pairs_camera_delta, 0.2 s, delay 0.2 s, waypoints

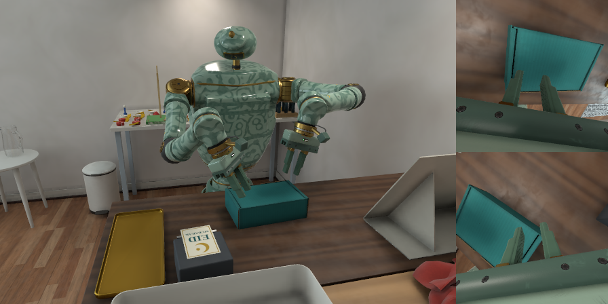R 44 106 836, 47 86 22, -47 45 -76, 27. L 202 58 951, -26 94 21, -93 -19 -30, 29. Base. Camera 518, 0 -94 -34

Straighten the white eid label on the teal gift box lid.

R: position x=-68 y=+2 z=-18 rotation rx=-27.1 ry=-16.9 rz=+9.9 | L: position x=+18 y=+0 z=-24 rotation rx=-0.2 ry=+1.6 rz=-11.7 | base forward=+0 left=+0 turn_left=+0.0
